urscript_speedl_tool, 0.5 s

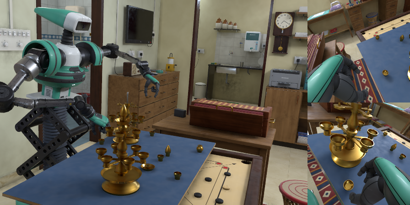R -246 479 1527, -5 93 37, 99 -1 16, 29, tips 15 16 124, 15 77 126, 7 43 74, -10 40 66, -21 39 60. L 0 328 1885, -13 93 -34, -93 1 37, 28, tips 15 -17 124, 15 -77 125, 6 -43 74, -10 -40 66, -21 -39 59. Base. Camera 581, 1 20 98, 100 -6 0

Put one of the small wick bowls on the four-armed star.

speedl(in_tool([0.003, 0.003, 0.082, -0.05, 0.00, 0.15]), a=5) # right
rq_move(205) # right
set_thumb([0.003, 0.018, -0.002]) # right
set_index([0.003, -0.022, -0.003]) # right
set_middle([0.000, 0.000, 0.000]) # right
set_ring([0.000, 0.001, -0.002]) # right
set_little([-0.001, 0.000, -0.003]) # right
speedl(in_tool([0.000, 0.000, 0.000, 0.00, 0.00, 0.00]), a=5) # left
rq_move(179) # left
set_thumb([0.000, 0.000, 0.000]) # left
set_index([0.000, 0.000, 0.000]) # left
set_middle([0.000, 0.000, 0.000]) # left
set_ring([0.000, 0.000, 0.000]) # left
set_little([0.000, 0.000, 0.000]) # left
set_base([0.000, 0.000, 0.000])
